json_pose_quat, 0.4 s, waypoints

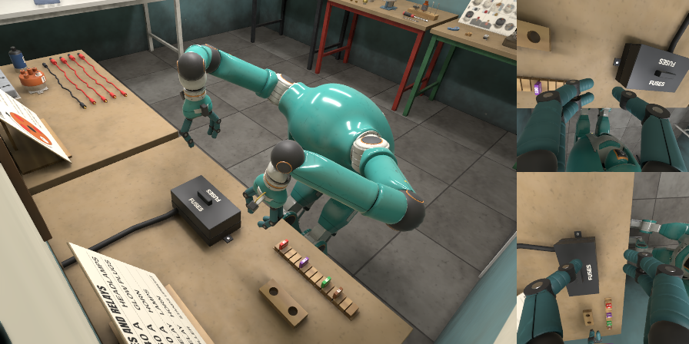R 523 -82 1020, -8 -1 -100, -99 -13 8, 59, tips 0 -39 146, 12 37 147, -12 37 146. L 526 234 968, 8 -25 -96, 28 -92 27, 26, tips 0 22 145, 12 -21 146, -12 -20 146. Base. Camera 906 717 1641, -46 -60 -65, -82 57 6
{"right": {"position": [0.523, -0.082, 1.020], "rotation": [0.030, 0.751, -0.659, -0.028], "gripper": 0.059, "thumb": [0.000, -0.039, 0.146], "index": [0.012, 0.037, 0.147], "middle": [-0.012, 0.037, 0.146]}, "left": {"position": [0.526, 0.234, 0.968], "rotation": [0.133, 0.980, 0.145, 0.021], "gripper": 0.026, "thumb": [0.000, 0.022, 0.145], "index": [0.012, -0.021, 0.146], "middle": [-0.012, -0.020, 0.146]}, "base": [0.000, 0.000, 0.000]}

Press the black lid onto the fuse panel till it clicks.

{"done": true}
